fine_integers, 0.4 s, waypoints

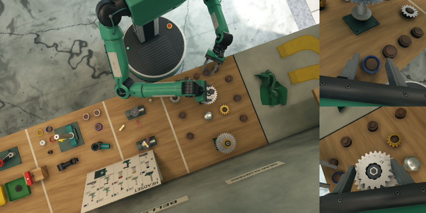R 620 43 147, 31 57 -77, 88 -48 -1, 72. L 491 132 47, 46 -62 -63, -80 -60 1, 54. Base. Camera 652 -293 1457, -8 4 -100, 48 88 0
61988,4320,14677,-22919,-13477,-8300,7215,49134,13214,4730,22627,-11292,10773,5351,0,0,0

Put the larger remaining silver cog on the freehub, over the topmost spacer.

61931,4251,13171,-22920,-13482,-8300,6242,49108,13232,4726,22637,-11303,10770,5351,3,-8,1
